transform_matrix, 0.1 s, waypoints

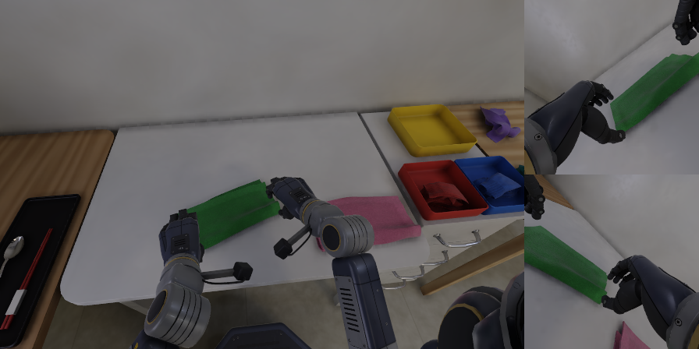R 434 -79 831, 36 16 -92, 84 38 39, 35, tips 15 23 124, 21 73 125, 4 73 125, -13 70 122, -28 72 109. L 360 124 830, 37 8 -93, -91 -17 -37, 69, tips 15 -5 124, 21 -89 125, 4 -89 125, -13 -89 122, -28 -92 108. Base. Head -6 52. Camera 106 -7 1371, 62 -6 -78, -10 -100 0
right matrix: -0.407 0.842 0.355 0.434 0.913 0.376 0.156 -0.079 -0.002 0.388 -0.922 0.831; gripper: 0.035; thumb: 0.015 0.023 0.124; index: 0.021 0.073 0.125; middle: 0.004 0.073 0.125; ring: -0.013 0.070 0.122; little: -0.028 0.072 0.109
left matrix: 0.189 -0.911 0.366 0.360 -0.982 -0.173 0.076 0.124 -0.006 -0.374 -0.927 0.830; gripper: 0.069; thumb: 0.015 -0.005 0.124; index: 0.021 -0.089 0.125; middle: 0.004 -0.089 0.125; ring: -0.013 -0.089 0.122; little: -0.028 -0.092 0.108
base: 0.000 0.000 0.000
head: -0.098 0.899

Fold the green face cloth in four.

right matrix: -0.407 0.852 0.329 0.433 0.913 0.378 0.151 -0.084 0.004 0.362 -0.932 0.846; gripper: 0.029; thumb: 0.015 0.029 0.123; index: 0.021 0.070 0.125; middle: 0.004 0.071 0.125; ring: -0.013 0.071 0.122; little: -0.027 0.073 0.109
left matrix: 0.068 -0.941 0.330 0.363 -0.998 -0.062 0.029 0.119 -0.007 -0.332 -0.943 0.844; middle: 0.004 -0.090 0.125; ring: -0.013 -0.090 0.122; little: -0.027 -0.092 0.108
head: -0.090 0.898
